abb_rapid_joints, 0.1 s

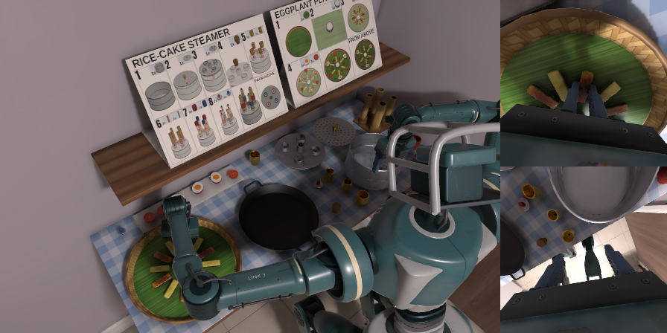R joints 117 47 -96 125 113 -91 -100, 335 -154 187, 0 0 -100, -4 -100 0, 76. L joints 74 86 -82 90 -91 81 -11, 388 538 21, 0 0 -100, -25 -97 0, 19. Torso joints 266. Base. Camera -276 567 1090, 63 -24 -74, -36 -93 0
T_ROB_R: MoveAbsJ [116.9,46.9,-95.7,125.1,113.2,-91.3,-100.1], vmax, fine, tool0;
T_ROB_R: g_MoveTo 76.0;
T_ROB_L: MoveAbsJ [73.9,86.2,-82.2,89.9,-91.1,81.5,-11.0], vmax, fine, tool0;
T_ROB_L: g_MoveTo 18.6;
Set_torso [266.1];
Set_base [0.0,0.0,0.0];

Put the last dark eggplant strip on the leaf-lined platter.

T_ROB_L: MoveAbsJ [73.6,85.9,-82.3,89.6,-91.1,81.1,-11.0], vmax, fine, tool0;
T_ROB_L: g_MoveTo 33.6;
Set_base [0.1,0.0,0.0];
